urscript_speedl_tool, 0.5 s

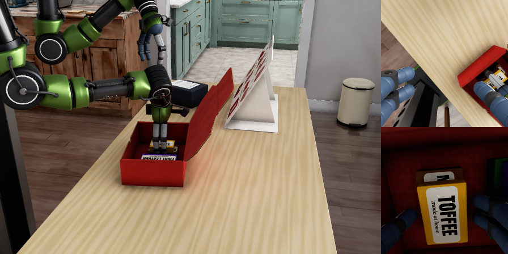R -87 557 1116, 0 100 1, -5 1 -100, 65, tips 0 -41 145, 12 40 147, -12 40 147. L -126 337 1314, 0 100 1, 60 1 -80, 70, tips 0 44 145, 12 -43 147, -12 -43 147. Base. Camera 600, 0 41 91, 100 0 0

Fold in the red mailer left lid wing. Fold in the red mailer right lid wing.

speedl(in_tool([0.000, 0.000, -0.081, 0.00, 0.00, 0.00]), a=5) # right
rq_move(124) # right
set_thumb([0.000, 0.000, 0.000]) # right
set_index([0.000, 0.000, 0.000]) # right
set_middle([0.000, 0.000, 0.000]) # right
speedl(in_tool([0.000, 0.000, 0.000, 0.00, 0.00, 0.00]), a=5) # left
rq_move(111) # left
set_thumb([0.000, 0.000, 0.000]) # left
set_index([0.000, 0.000, 0.000]) # left
set_middle([0.000, 0.000, 0.000]) # left
set_base([0.000, 0.000, 0.000])
